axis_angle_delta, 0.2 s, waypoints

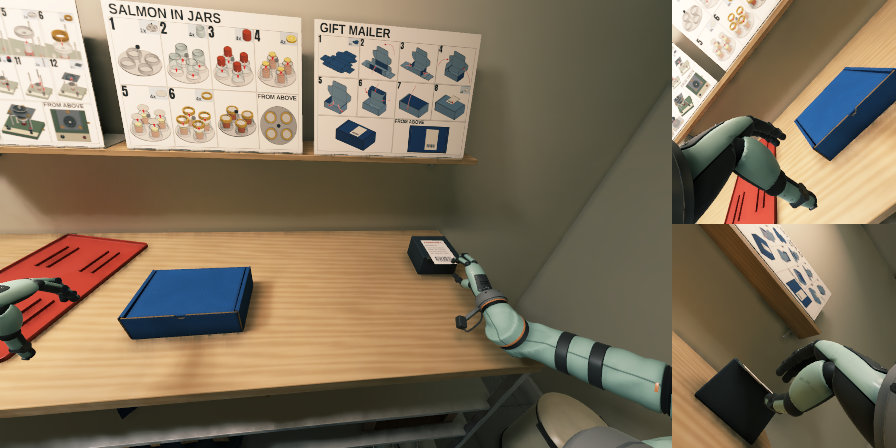R 390 -610 89, 76 -37 -53, 48 -23 85, 27, tips 12 20 105, 17 59 105, 4 59 105. L 549 199 181, 16 -6 -99, -91 38 -17, 76, tips 12 5 105, 18 -83 105, 3 -84 105. Base. Head -30 27. Camera 134 -47 536, 71 -45 -54, -50 -86 6

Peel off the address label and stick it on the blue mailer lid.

right position: 2.1 -0.8 -0.6; rotation: 0.45 0.89 -0.07 0.2; gripper: 2.6; thumb: 0.0 0.0 0.0; middle: 0.0 0.0 0.0
left position: 0.1 0.0 -0.1; rotation: 0.20 0.66 0.73 0.2; gripper: 7.4; thumb: 0.0 0.1 0.0; middle: 0.0 0.0 0.1
base: 0.0 0.0 0.0
